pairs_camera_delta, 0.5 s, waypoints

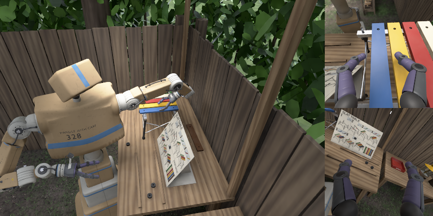R -334 311 1015, 95 6 30, 28 22 -93, 126, tips 0 -74 146, 0 74 147. L -17 -12 1534, -79 56 26, -16 -60 78, 70, tips 0 47 146, 0 -40 146. Base. Camera 1151, 1 -80 -60

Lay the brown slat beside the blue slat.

R: position x=+0 y=+1 z=-1 rotation rx=+0.0 ry=+0.0 rz=+0.0 | L: position x=+77 y=-24 z=-20 rotation rx=-3.8 ry=+9.4 rz=-1.7 grip=-5 thumb thumb_x=+0 thumb_y=-6 thumb_z=+0 index index_x=+0 index_y=+0 index_z=+0 | base forward=+0 left=+0 turn_left=+0.0
